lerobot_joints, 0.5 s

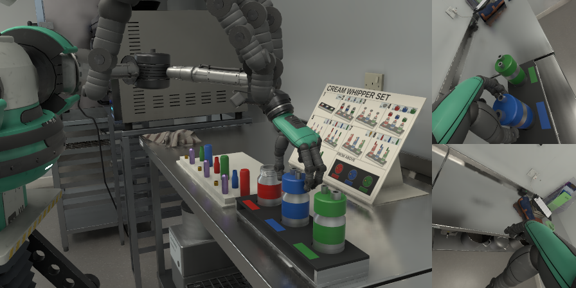R joints 120 95 -73 121 -90 101 -146, 339 -403 398, -1 0 -100, 98 -19 -1, 96, tips 15 -12 123, 21 106 124, 4 106 125, -13 107 122, -28 104 102. L joints 88 46 -90 88 96 -51 -14, 554 121 135, -1 0 -100, -60 80 1, 63, tips 15 -8 124, 24 -86 126, 6 -85 125, -10 -40 64, -22 -40 57. Torso joints 345. Base. Camera 351 -692 426, 5 97 -25, 100 -6 -3
{"right_j1.pos": 120.3, "right_j2.pos": 95.4, "right_j3.pos": -72.5, "right_j4.pos": 121.1, "right_j5.pos": -90.5, "right_j6.pos": 100.7, "right_j7.pos": -146.1, "right_grip.pos": 100, "right_thumb_x.pos": 15.0, "right_thumb_y.pos": -12.0, "right_thumb_z.pos": 123.1, "right_index_x.pos": 21.1, "right_index_y.pos": 105.6, "right_index_z.pos": 124.2, "right_middle_x.pos": 4.0, "right_middle_y.pos": 106.3, "right_middle_z.pos": 125.3, "right_ring_x.pos": -12.5, "right_ring_y.pos": 106.7, "right_ring_z.pos": 121.6, "right_little_x.pos": -28.1, "right_little_y.pos": 104.4, "right_little_z.pos": 102.2, "left_j1.pos": 88.1, "left_j2.pos": 46.1, "left_j3.pos": -90.4, "left_j4.pos": 88.3, "left_j5.pos": 96.1, "left_j6.pos": -51.0, "left_j7.pos": -14.3, "left_grip.pos": 65, "left_thumb_x.pos": 15.5, "left_thumb_y.pos": -7.9, "left_thumb_z.pos": 124.4, "left_index_x.pos": 24.1, "left_index_y.pos": -85.5, "left_index_z.pos": 125.6, "left_middle_x.pos": 6.5, "left_middle_y.pos": -85.3, "left_middle_z.pos": 125.1, "left_ring_x.pos": -10.1, "left_ring_y.pos": -40.4, "left_ring_z.pos": 63.9, "left_little_x.pos": -21.8, "left_little_y.pos": -39.9, "left_little_z.pos": 57.1, "t1.pos": 344.5, "forward.pos": 0.0, "left.pos": 0.0, "turn_left.pos": 0.0}

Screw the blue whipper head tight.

{"right_j1.pos": 120.2, "right_j2.pos": 95.4, "right_j3.pos": -72.6, "right_j4.pos": 121.0, "right_j5.pos": -90.5, "right_j6.pos": 100.6, "right_j7.pos": -146.2, "right_grip.pos": 100, "right_thumb_x.pos": 14.9, "right_thumb_y.pos": -12.0, "right_thumb_z.pos": 123.1, "right_index_x.pos": 21.1, "right_index_y.pos": 105.6, "right_index_z.pos": 124.3, "right_middle_x.pos": 3.9, "right_middle_y.pos": 106.3, "right_middle_z.pos": 125.3, "right_ring_x.pos": -12.6, "right_ring_y.pos": 106.7, "right_ring_z.pos": 121.6, "right_little_x.pos": -28.2, "right_little_y.pos": 104.3, "right_little_z.pos": 102.2, "left_j1.pos": 92.2, "left_j2.pos": 42.7, "left_j3.pos": -96.1, "left_j4.pos": 101.4, "left_j5.pos": 55.0, "left_j6.pos": -66.9, "left_j7.pos": 68.5, "left_grip.pos": 65, "left_thumb_x.pos": 15.5, "left_thumb_y.pos": -8.0, "left_thumb_z.pos": 124.4, "left_index_x.pos": 24.1, "left_index_y.pos": -85.3, "left_index_z.pos": 125.6, "left_middle_x.pos": 6.5, "left_middle_y.pos": -85.2, "left_middle_z.pos": 125.1, "left_ring_x.pos": -10.1, "left_ring_y.pos": -40.4, "left_ring_z.pos": 65.9, "left_little_x.pos": -21.1, "left_little_y.pos": -39.0, "left_little_z.pos": 59.5, "t1.pos": 344.6, "forward.pos": 0.1, "left.pos": 0.0, "turn_left.pos": 0.0}
